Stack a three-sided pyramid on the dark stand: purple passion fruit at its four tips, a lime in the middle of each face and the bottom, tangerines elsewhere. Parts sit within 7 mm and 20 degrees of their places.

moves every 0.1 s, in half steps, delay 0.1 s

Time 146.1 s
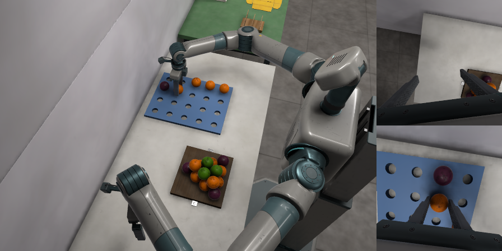C554 R490812535500600501528499596054e573738554 L466753342500600500497500600128e520709280

hold
hold
R510476487e500484503
R517454467
R530438436500494503500
R542442407498486501500
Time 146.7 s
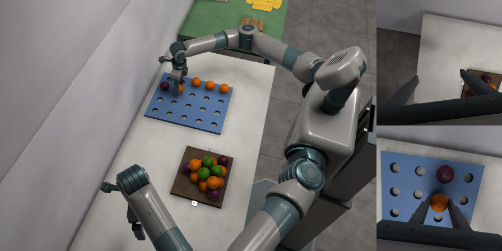C554 R491808532500600501528499596053e573737555 L466753342500600500497500600128e520709280

R550450388498476501500
R555458378499468498500
R555466373499464498500
R557470372499462498500e475492482
R557474372499462498500e471494478
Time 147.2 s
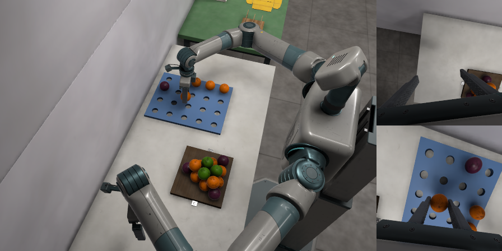C554 R501799510499600501510499599053e573734556 L466753342500600500497500600128e520709280

R557476372499462498500e463492471
R558478370499462498500
R558480370499462498500
R558480370499462498500
R557480372499462498500
